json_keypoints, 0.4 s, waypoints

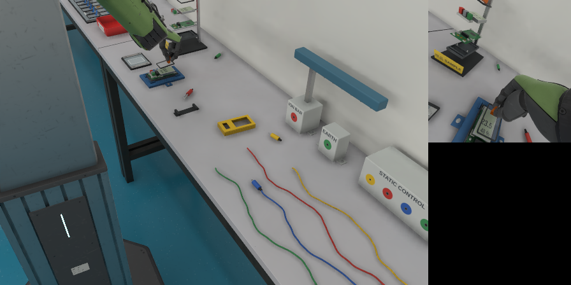R 428 -509 879, -1 7 -100, 1 -100 -7, 0, tips 16 42 124, 24 52 125, 6 54 125, -10 43 55. Base. Camera -936 -51 1635, 70 -33 -64, -43 -90 0
{"arm": {"points": [429.0, -517.5, 999.1, 428.2, -499.3, 880.1, 428.5, -519.3, 878.7], "thumb": [15.5, 41.6, 124.4], "index": [24.0, 52.4, 125.5], "middle": [6.2, 53.8, 124.6], "ring": [-10.0, 43.3, 55.3]}, "base": [0.0, 0.0, 0.000]}

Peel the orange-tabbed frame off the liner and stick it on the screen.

{"arm": {"points": [429.9, -517.1, 966.3, 428.9, -499.3, 847.3, 429.2, -519.2, 846.0], "thumb": [18.1, 54.7, 119.8], "index": [21.9, 44.5, 122.4], "middle": [5.3, 48.7, 122.1], "ring": [-10.0, 43.3, 55.2]}}
